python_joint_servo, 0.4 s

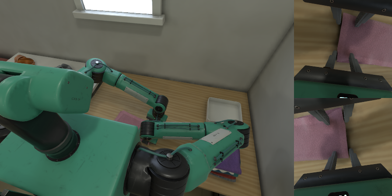R joints 60 40 -103 137 39 -82 111, 331 -109 19, 18 10 -98, -13 -98 -12, 37. L joints 84 -7 -114 86 95 -74 -98, 425 -123 21, -15 15 -98, 18 98 12, 38. Torso joints 627. Base. Camera -28 -255 871, 60 22 -77, 28 -96 -5
right.servo_j([1.048, 0.698, -1.802, 2.386, 0.675, -1.440, 1.930])
right.gripper.move(0.037)
left.servo_j([1.468, -0.116, -1.997, 1.503, 1.651, -1.293, -1.706])
left.gripper.move(0.038)
torso.move(0.627)
base.move(0.000, 0.000, 0.000)

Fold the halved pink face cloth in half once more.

right.servo_j([1.042, 0.697, -1.805, 2.372, 0.668, -1.430, 1.923])
left.servo_j([1.457, -0.118, -2.003, 1.496, 1.643, -1.288, -1.707])
